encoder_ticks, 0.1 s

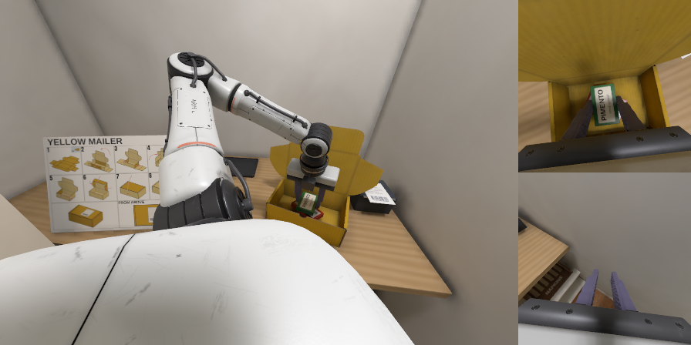R joints 127 16 -109 129 -106 71 -70, 425 -12 1002, 62 10 -78, 12 -99 -3, 30. L joints 21 117 -33 130 84 -64 86, 328 487 918, 19 25 -95, 79 -61 0, 55. Torso joints 324. Base. Head 80 33. Camera 86 88 1314, 15 83 -54, 98 -18 0
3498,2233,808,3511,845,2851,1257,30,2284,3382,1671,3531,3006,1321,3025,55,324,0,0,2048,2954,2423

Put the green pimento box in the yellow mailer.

3498,2233,807,3511,845,2851,1257,30,2274,3369,1659,3533,2980,1331,3041,45,324,0,0,2048,2953,2423
